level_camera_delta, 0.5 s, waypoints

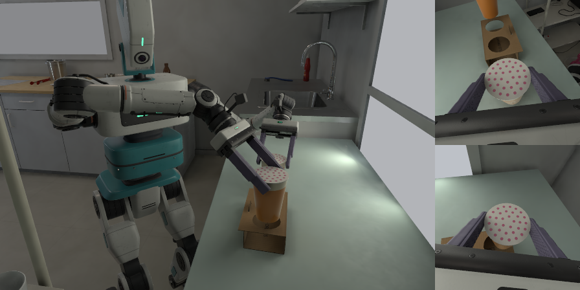R 130 346 640, 65 64 -41, -53 0 -85, 90. L 189 435 928, -26 64 -72, -94 0 35, 90. Base. Camera 545, 0 37 93, 100 1 0

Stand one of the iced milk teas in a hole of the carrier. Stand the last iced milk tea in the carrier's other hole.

R502506526500498499497 L500500500500500500498
